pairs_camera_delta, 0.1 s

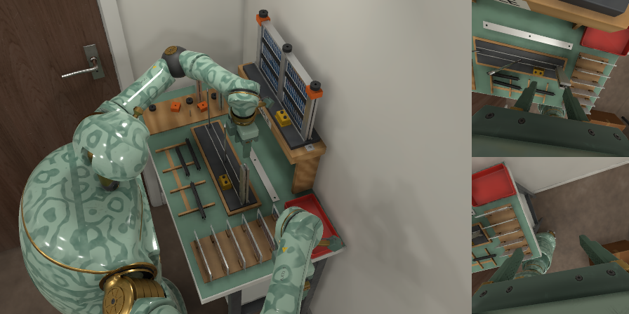R 124 269 1049, 0 61 79, 32 75 -58, 110. L 19 -31 1313, -1 62 79, 36 74 -57, 52. Base. Camera 1259, 1 -61 -79

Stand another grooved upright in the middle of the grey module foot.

R: position x=+0 y=+0 z=+0 | L: position x=-11 y=-39 z=+33 rotation rx=+0.1 ry=-0.1 rz=+0.1 | base forward=+0 left=+0 turn_left=+0.0
